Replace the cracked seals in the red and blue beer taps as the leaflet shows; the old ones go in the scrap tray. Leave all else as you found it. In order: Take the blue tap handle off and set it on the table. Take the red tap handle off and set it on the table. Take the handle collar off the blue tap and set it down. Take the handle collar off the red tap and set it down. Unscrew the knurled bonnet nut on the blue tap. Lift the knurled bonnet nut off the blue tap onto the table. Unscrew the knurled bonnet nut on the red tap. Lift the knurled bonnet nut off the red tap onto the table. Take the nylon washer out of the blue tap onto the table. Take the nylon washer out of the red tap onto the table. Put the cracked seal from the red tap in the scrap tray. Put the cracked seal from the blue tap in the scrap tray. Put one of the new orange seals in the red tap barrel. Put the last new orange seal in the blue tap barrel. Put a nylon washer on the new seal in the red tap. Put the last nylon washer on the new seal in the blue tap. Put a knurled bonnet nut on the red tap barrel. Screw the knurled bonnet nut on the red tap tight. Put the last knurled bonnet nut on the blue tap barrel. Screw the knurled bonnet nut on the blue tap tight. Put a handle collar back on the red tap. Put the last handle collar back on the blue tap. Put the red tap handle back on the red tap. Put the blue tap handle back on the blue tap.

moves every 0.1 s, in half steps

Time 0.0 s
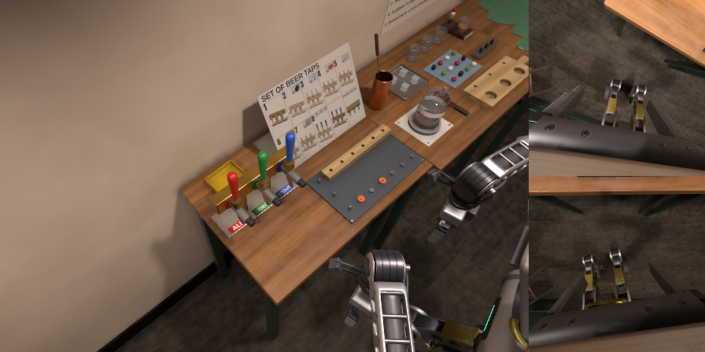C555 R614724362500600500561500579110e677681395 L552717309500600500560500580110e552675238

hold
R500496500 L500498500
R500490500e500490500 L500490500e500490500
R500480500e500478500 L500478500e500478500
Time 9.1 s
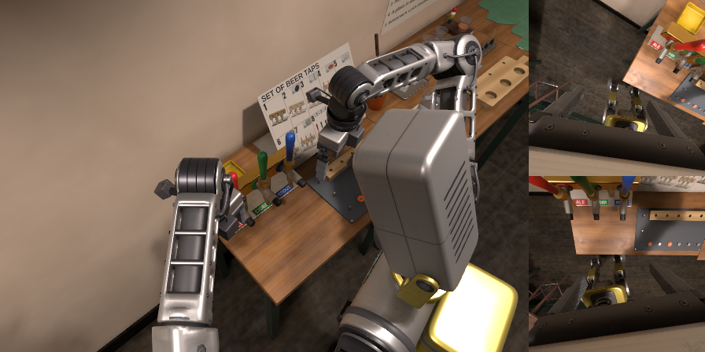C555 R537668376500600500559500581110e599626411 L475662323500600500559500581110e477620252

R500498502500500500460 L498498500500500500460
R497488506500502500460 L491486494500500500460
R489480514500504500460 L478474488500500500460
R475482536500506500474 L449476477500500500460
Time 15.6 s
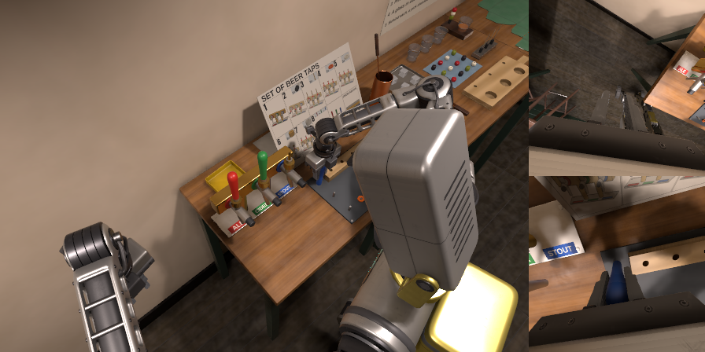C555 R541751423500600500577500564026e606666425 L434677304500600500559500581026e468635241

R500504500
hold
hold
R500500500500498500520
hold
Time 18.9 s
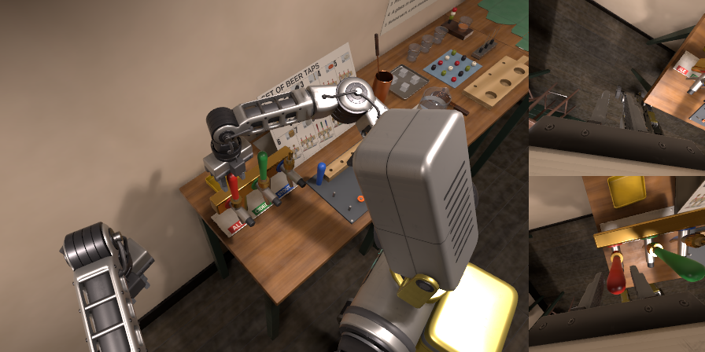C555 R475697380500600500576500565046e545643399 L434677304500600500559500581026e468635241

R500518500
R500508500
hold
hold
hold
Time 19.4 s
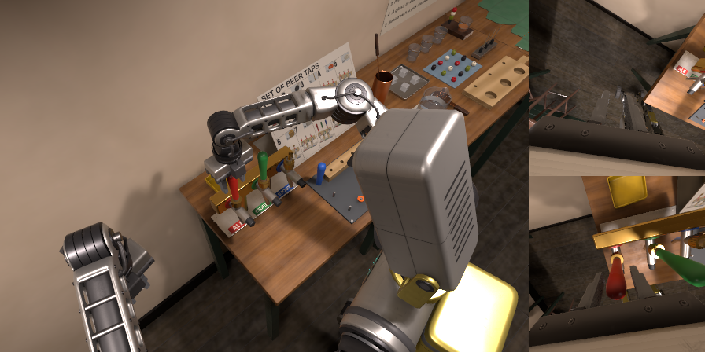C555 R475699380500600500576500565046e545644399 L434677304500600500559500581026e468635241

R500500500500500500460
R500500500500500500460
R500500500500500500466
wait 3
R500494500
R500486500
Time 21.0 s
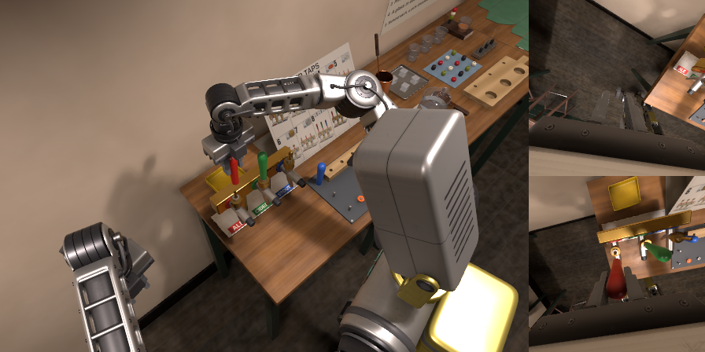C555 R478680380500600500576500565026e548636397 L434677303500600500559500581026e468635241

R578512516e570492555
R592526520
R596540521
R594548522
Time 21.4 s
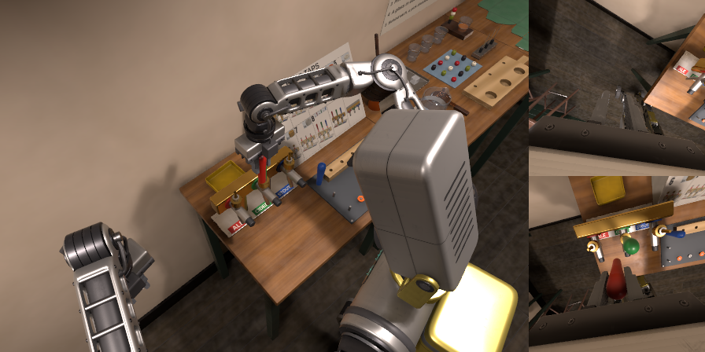C555 R494684383499600500576500565026e564636409 L434677304500600500559500581026e468635241

R589554525
R587558527
R584560529e579528536
R582562530e580530530
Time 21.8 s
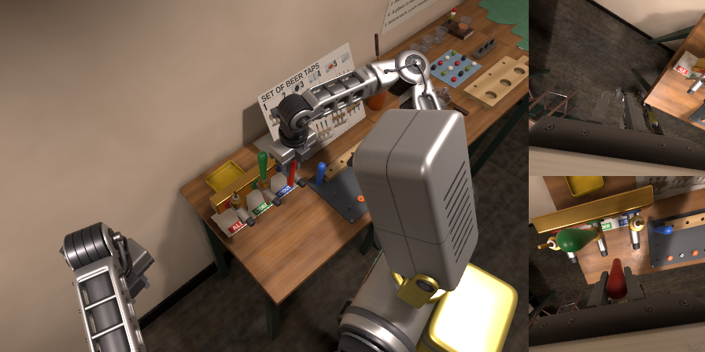C555 R513696389500600500576500565026e582642419 L434677304500600500559500581026e468635241

R580562532e579536526
R577564534
R575566535
R573568537
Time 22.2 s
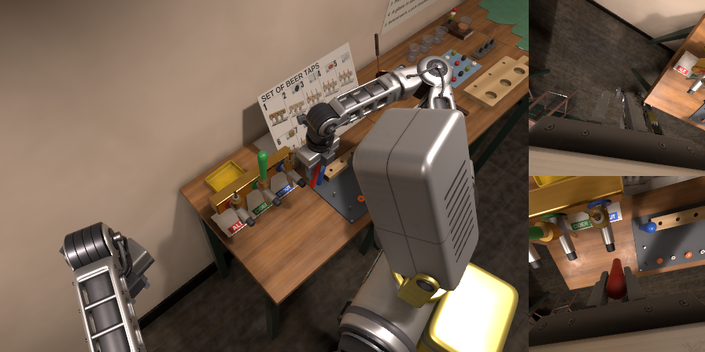C555 R532712397500600500576500565026e599651424 L434677304500600500559500581026e468635241

R570568539
R568572540
R562574539
R555576536
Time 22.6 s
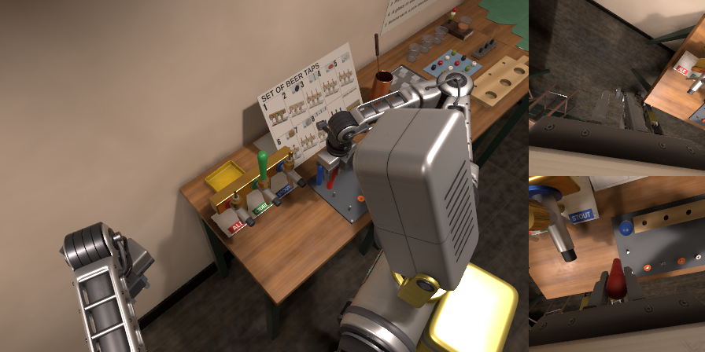C555 R547727405500600500576500565026e616662423 L434677304500600500559500581026e468635241

R538570527
R520556516
R505534505
R500514500
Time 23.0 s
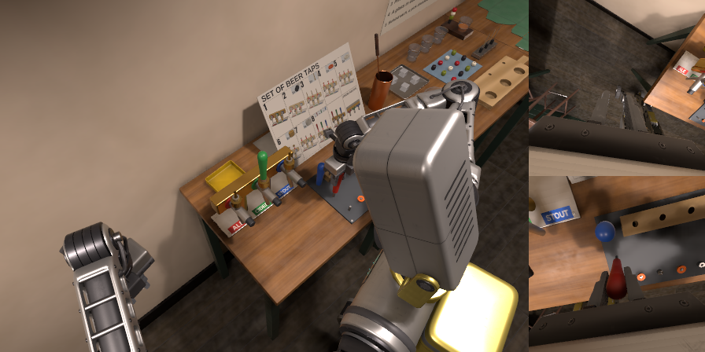C555 R553739409500600500576500565026e621667422 L434677304500600500559500581026e468635241

hold
hold
hold
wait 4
R498504502
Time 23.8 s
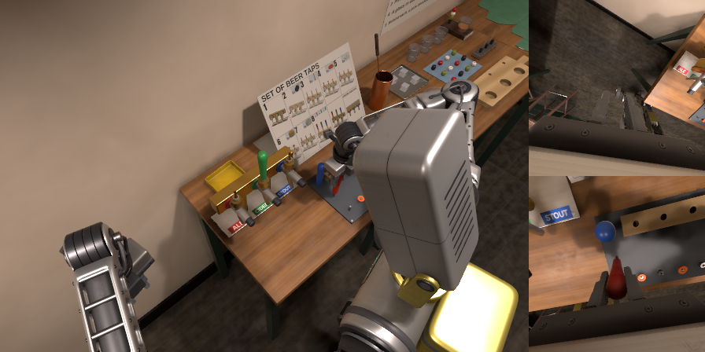C555 R552740409500600500576500565026e621667422 L434677304500600500559500581026e468635241

R498512502
R500516502
R500518502
R500520500
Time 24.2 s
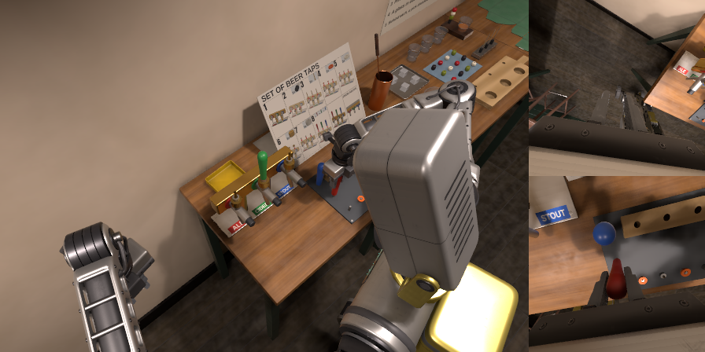C555 R552743409500600500576500565026e620667422 L434677304500600500559500581026e468635241

R500524500
R500522500
R500518500
R500510500
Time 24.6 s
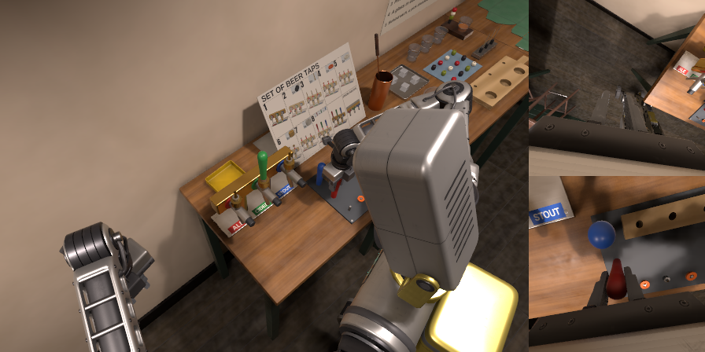C555 R552748409500600500576500565026e619668423 L434677304500600500559500581026e468635241

hold
hold
R500502500500500500512
hold
hold
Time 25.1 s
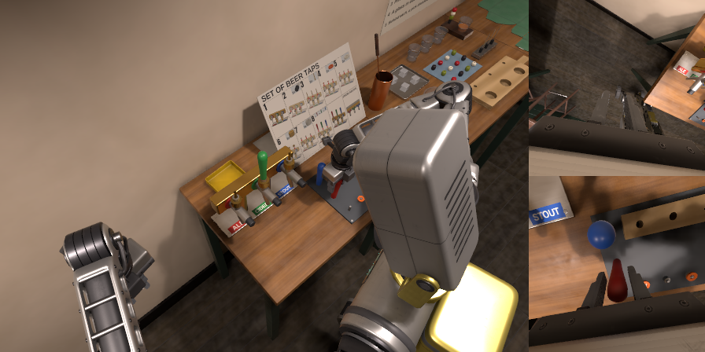C555 R552748409500600500576500565038e619668423 L434677304500600500559500581026e468635241

hold
R500490500
R500474500
R493450505
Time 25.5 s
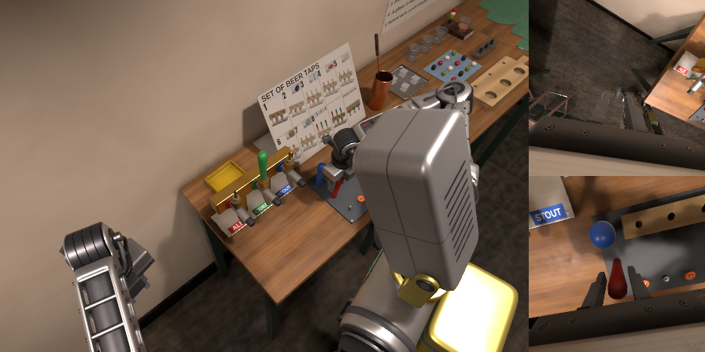C555 R552747409500600500576500565038e619668422 L434677304500600500559500581026e468635241

R480424511
R463410512
R446410509
R433416501
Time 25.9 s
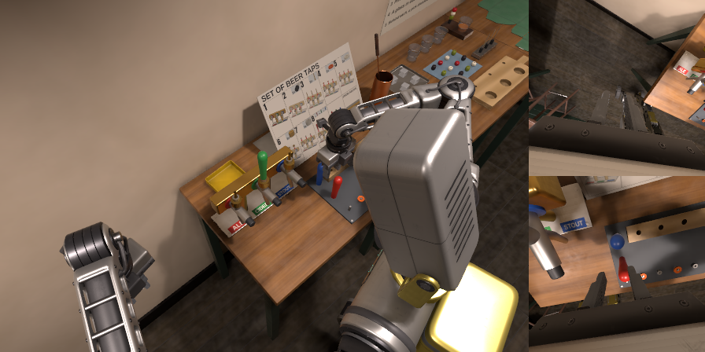C555 R545728411500600500576500565038e615663423 L434677304500600500559500581026e468635241

R424424491e423456509
R418430484e416452504
R412436483e411454497
R414452491
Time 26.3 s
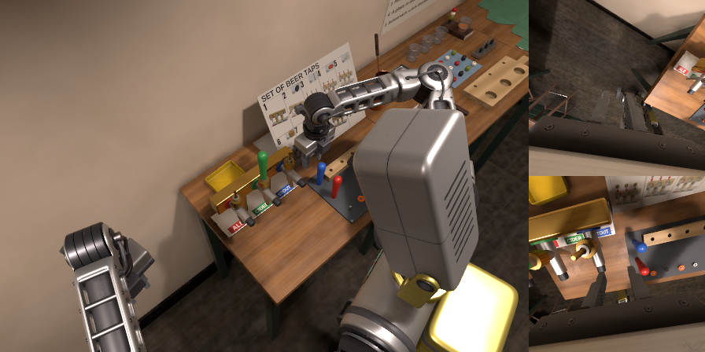C555 R527712409500600500576500565038e597654424 L434677304500600500559500581026e468635241

R422476507
R440504518
R462526520
R481534515
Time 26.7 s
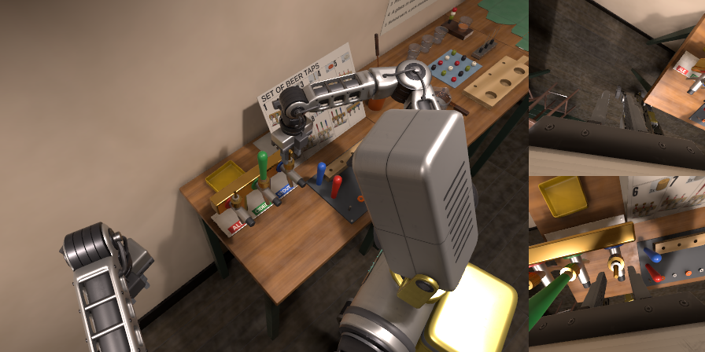C555 R514712411501600500576500565038e585653423 L434677304500600500559500581026e468635241

R495530507
R500518502
hold
hold
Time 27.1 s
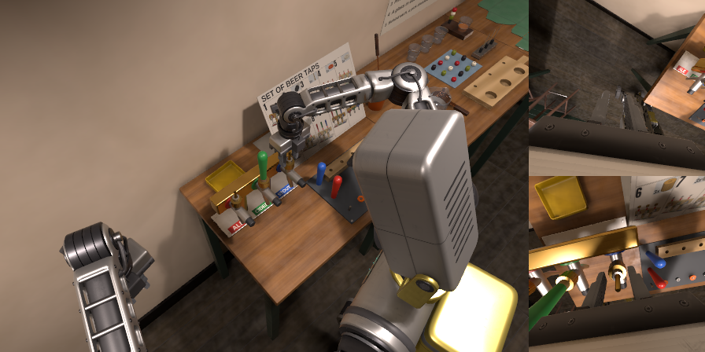C555 R513716412500600500576500565038e584654424 L434677304500600500559500581026e468635241

hold
hold
R500500500500502500462
hold
hold
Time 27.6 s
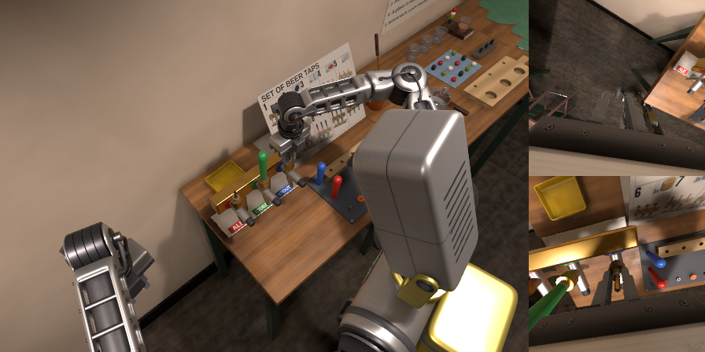C555 R513716412500600500577500564018e584654424 L434677304500600500559500581026e468635241

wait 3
R500498500
R500488500
R500470500
R500446500
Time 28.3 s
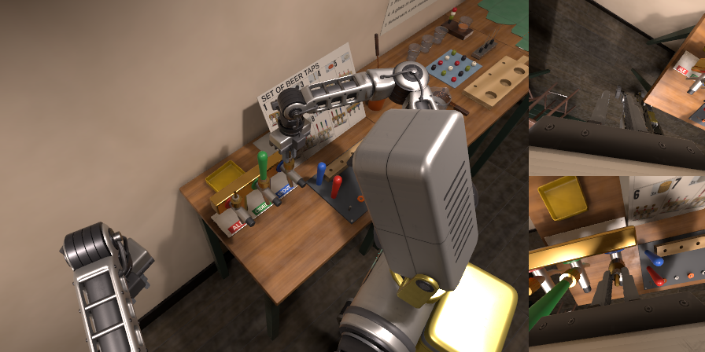C555 R513711412500600500577500564018e585653423 L434677304500600500559500581026e468635241

R502428500e505468493
R508432503
R519452505
R546478514
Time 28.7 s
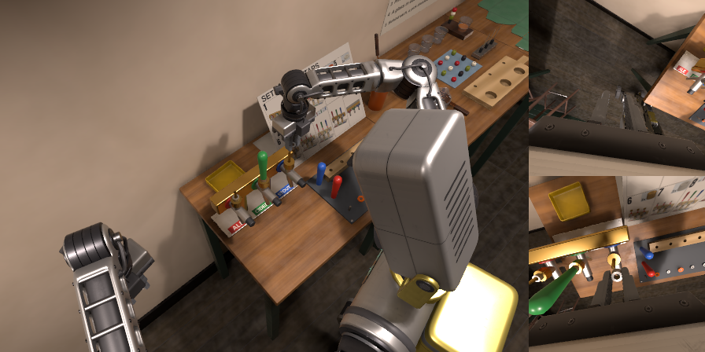C555 R516699413500600500577500564017e587648422 L434677303500600500559500581026e468635241

R572502520
R583528524
R583552524500500500500
R577570523
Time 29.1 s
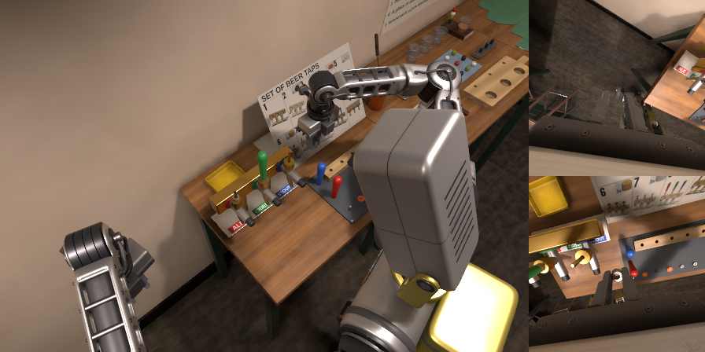C555 R532705417500600500577500564017e604654424 L434677304500600500559500581026e468635241

R570578520
R564582519
R558586518
R556588516
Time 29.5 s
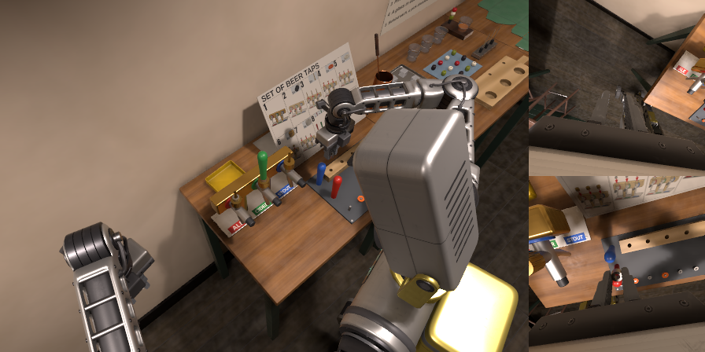C555 R547725422500600500577500564017e618664423 L434677304500600500559500581026e468635241

R554590515
R554588515
R556588516
R556588518
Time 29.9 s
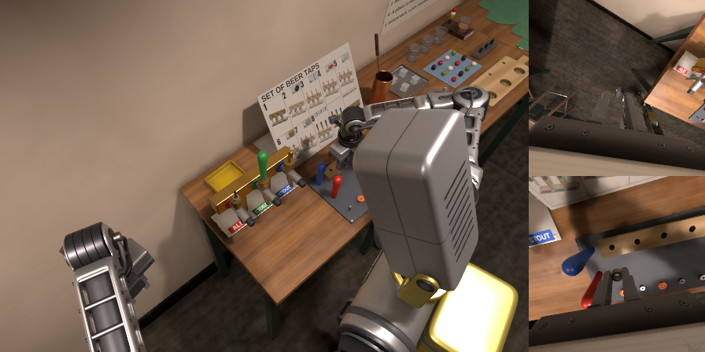C555 R560744425500600500577500564017e628670419 L434677304500600500559500581026e468635241

R552588517
R541578511
R527562507
R513542504
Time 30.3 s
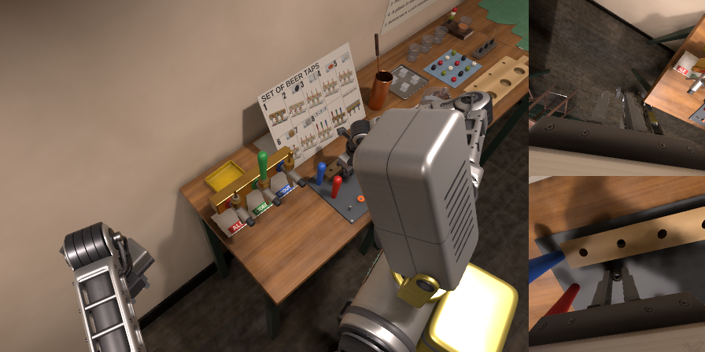C555 R567758427500600500577500564017e631672417 L434677304500600500559500581026e468635241

R504524503
R500510500
hold
hold
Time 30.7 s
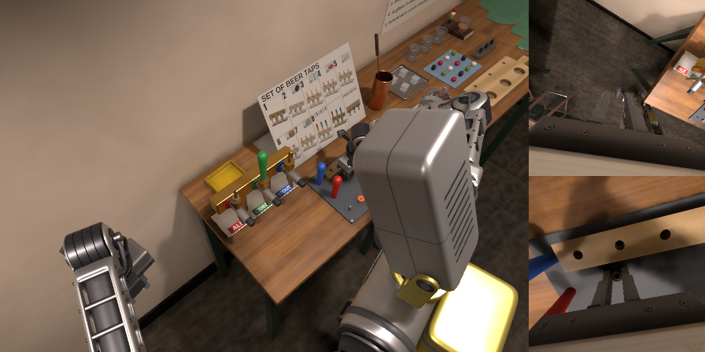C555 R568762428500600500577500564017e631673418 L434677304500600500559500581026e468635241

R500500500500500500518
hold
hold
hold
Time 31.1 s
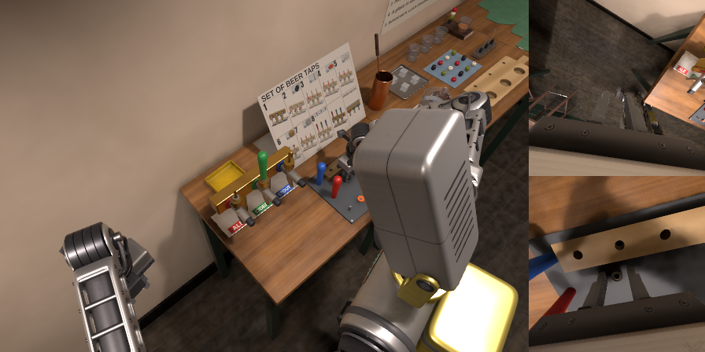C555 R568762428500600500577500564035e631673418 L434677304500600500559500581026e468635241

R500490500
R500474500500504500500
R493448495500512500500
R484422485500526500500
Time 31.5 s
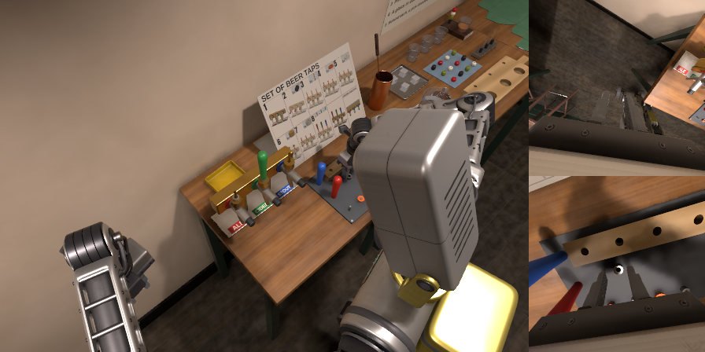C555 R567756427500600500579500561035e633672417 L434677304500600500559500581026e468635241

R474408473500534500500
R466408464500538500500
R455414456500540500500
R449418453498540500500
